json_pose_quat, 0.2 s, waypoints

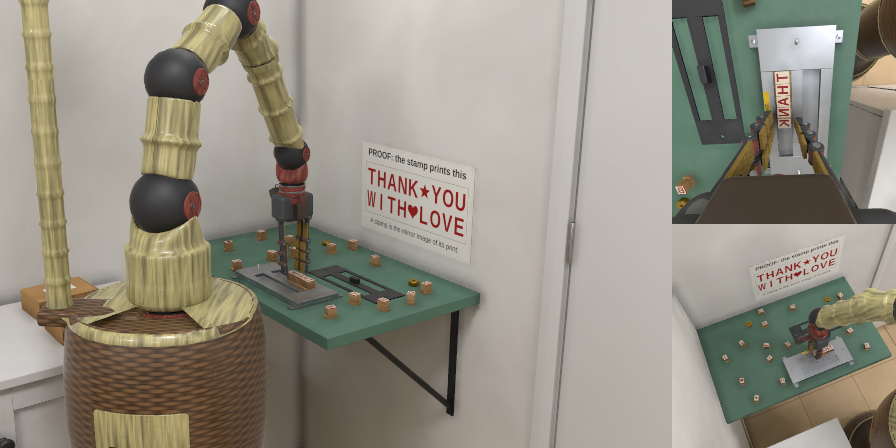R 506 -178 52, 0 0 -100, -65 76 0, 34. Camera -1448 -416 723, 96 7 -28, 7 -100 1
{"arm": {"position": [0.506, -0.178, 0.052], "rotation": [0.001, 0.348, -0.938, 0.001], "gripper": 0.034}}

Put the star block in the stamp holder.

{"arm": {"position": [0.513, -0.165, 0.072], "rotation": [0.002, 0.410, -0.912, 0.000]}}
